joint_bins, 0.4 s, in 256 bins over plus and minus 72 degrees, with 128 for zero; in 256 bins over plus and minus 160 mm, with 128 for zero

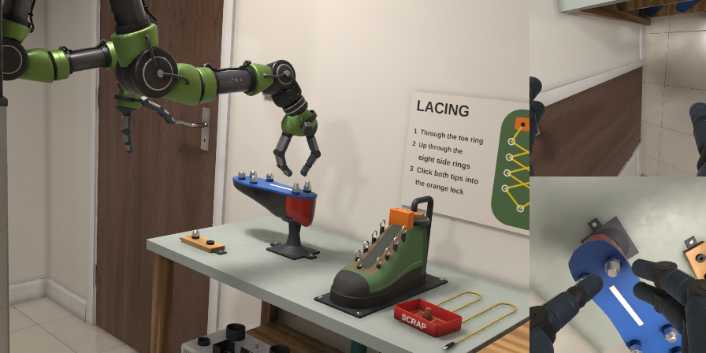R joints -11 13 83 -16 -59 -155, 607 -149 1003, -1 0 -100, -98 19 1, 26, tips 0 -22 146, 12 21 146, -12 21 146. L joints 9 -24 126 0 -110 0, 363 264 1036, 53 8 -85, -84 -13 -53, 126, tips 0 75 145, 12 -74 147, -12 -74 147. Torso joints 845. Base. Camera -214 -1496 1287, 47 86 -19, 88 -47 6

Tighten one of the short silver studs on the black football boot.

128 128 128 128 128 128 53 128 128 128 128 128 128 128 128 128 128 128 128 128 128 128 255 128 128 128 128 128 128 128 128 128 128 127 127 135
